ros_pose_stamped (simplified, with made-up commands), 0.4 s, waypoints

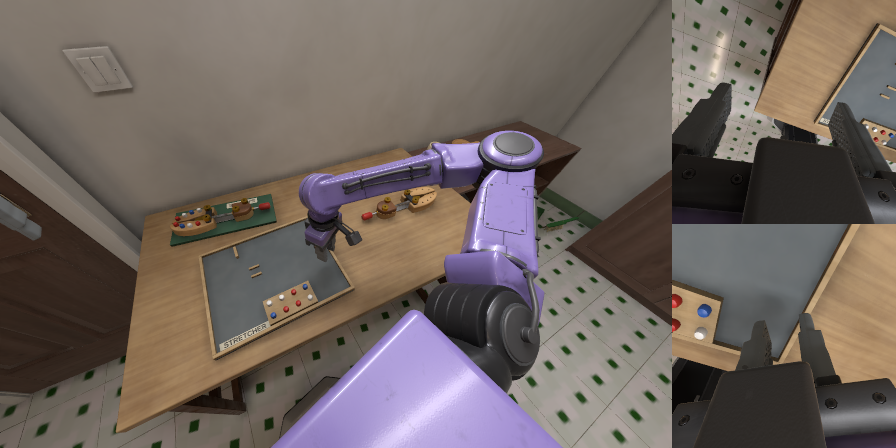R 396 -246 86, 0 -1 -100, 37 -93 1, 29. L 600 240 317, 0 0 -100, 0 -100 0, 94. Base. Head -39 49. Camera 111 -49 594, 51 -41 -75, -63 -78 0
right_pose: {position: {x: 0.3963, y: -0.2459, z: 0.0865}, orientation: {x: 0.982, y: 0.187, z: -0.001, w: 0.006}}
right_gripper: {position: 0.0288}
left_pose: {position: {x: 0.6004, y: 0.2399, z: 0.3166}, orientation: {x: -1.000, y: 0.000, z: 0.000, w: 0.000}}
left_gripper: {position: 0.0940}
base: {forward: 0.0000, left: 0.0000, turn_left: 0.000}
head: {pan: -0.681, tilt: 0.851}

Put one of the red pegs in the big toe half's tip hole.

right_pose: {position: {x: 0.3826, y: -0.1359, z: 0.0761}, orientation: {x: 0.858, y: 0.513, z: -0.001, w: 0.001}}
left_pose: {position: {x: 0.6004, y: 0.2401, z: 0.3165}, orientation: {x: -1.000, y: 0.000, z: 0.000, w: 0.000}}
base: {forward: 0.0000, left: 0.0001, turn_left: 0.000}
head: {pan: -0.680, tilt: 0.851}
